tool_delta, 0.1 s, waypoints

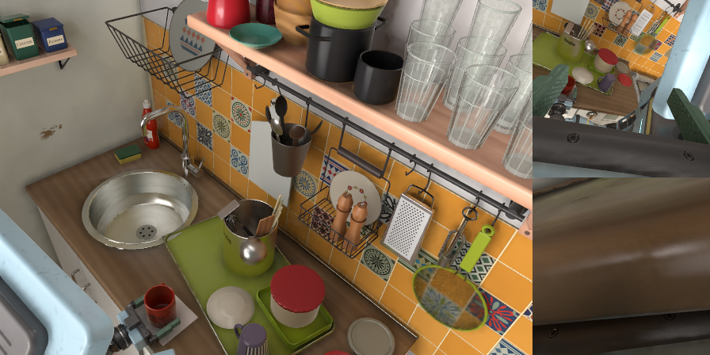R -217 1110 682, 77 -9 64, -64 -1 77, 110. L -561 570 407, 87 24 43, 49 -32 -81, 110. Camera 1148, 4 66 75, 100 -7 0

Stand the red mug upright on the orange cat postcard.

R487498473500500500500 L500500500
